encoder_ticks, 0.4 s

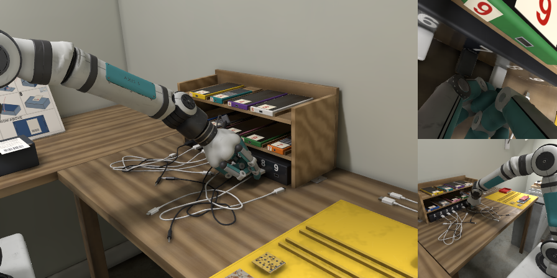R joints -6 13 108 -44 26 147, 698 -7 17, 63 -24 -74, -29 -95 6, 4, tips 0 0 141, -21 7 90, 4 15 148, 13 4 114, 8 -5 116. Torso joints 381. Base. Camera 159 -779 459, 45 82 -34, 86 -50 -7
1977,2197,3281,1548,2346,3716,4,0,0,141,-21,7,90,4,15,148,13,4,114,8,-5,116,381,0,0,2048

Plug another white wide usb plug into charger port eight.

1985,2196,3278,1587,2336,3685,1,0,-4,143,-20,7,93,7,8,147,12,0,110,10,-1,112,381,0,0,2048
